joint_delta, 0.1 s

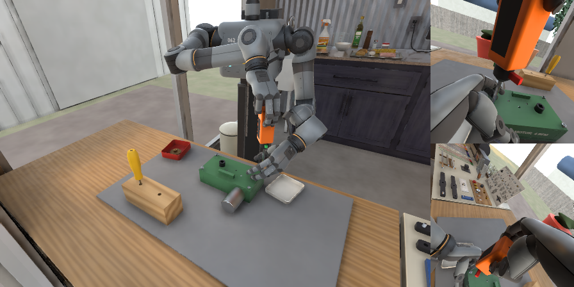R joints 78 15 -63 91 48 -78 55, 551 203 264, 1 1 -100, 84 55 1, 36, tips 21 20 124, 26 73 125, 6 71 124, -14 43 56. L joints -2 12 3 114 52 -63 23, 551 180 85, 9 -79 -61, -100 -10 -2, 79, tips 17 1 124, 28 -95 125, 6 -95 125, -13 -40 66. Torso joints 667. Camera 1143 325 548, -76 -38 -53, -42 91 -4

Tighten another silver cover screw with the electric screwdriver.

R473556517575498472512485t499531491i499483495m499486495r500500500 L502500498496496494507499t500500500i500500501m500501500r500500500
